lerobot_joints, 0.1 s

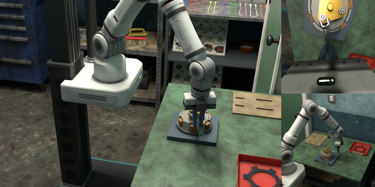R joints 33 32 110 1 38 39, 485 -270 105, 1 0 -100, 95 31 1, 13. Torso joints 509. Base. Camera 555 -1464 890, -20 85 -49, 97 24 1
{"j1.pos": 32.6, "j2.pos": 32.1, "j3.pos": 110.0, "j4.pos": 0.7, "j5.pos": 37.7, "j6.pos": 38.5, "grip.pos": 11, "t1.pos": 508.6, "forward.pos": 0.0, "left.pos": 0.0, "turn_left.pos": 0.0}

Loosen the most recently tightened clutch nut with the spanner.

{"j1.pos": 33.1, "j2.pos": 31.2, "j3.pos": 111.4, "j4.pos": 0.5, "j5.pos": 37.7, "j6.pos": 43.4, "grip.pos": 0, "t1.pos": 508.6, "forward.pos": -0.1, "left.pos": 0.0, "turn_left.pos": 0.0}
